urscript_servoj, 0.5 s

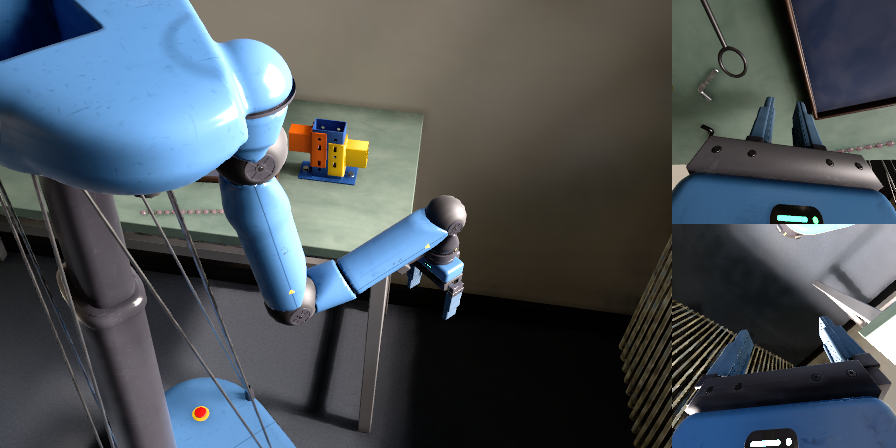R joints 15 4 111 0 -115 -15, 431 -311 102, 0 0 -100, 0 100 0, 94. L joints 59 -2 110 -8 -108 138, 229 518 61, -12 6 -99, 32 -94 -9, 28. Torso joints 770. Base. Camera -362 -952 1237, 46 56 -69, 79 -62 3
servoj([0.2656, 0.0648, 1.9413, 0.0003, -2.0061, -0.2659]) # right
rq_move(0) # right
servoj([1.0277, -0.0357, 1.9160, -0.1376, -1.8864, 2.4047]) # left
rq_move(180) # left
set_torso([0.770])
set_base([0.000, 0.000, 0.0000])

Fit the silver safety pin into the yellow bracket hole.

servoj([1.3671, 0.1222, 1.7167, -0.0346, -1.8405, 2.7395]) # left
set_base([0.000, 0.000, -0.0001])
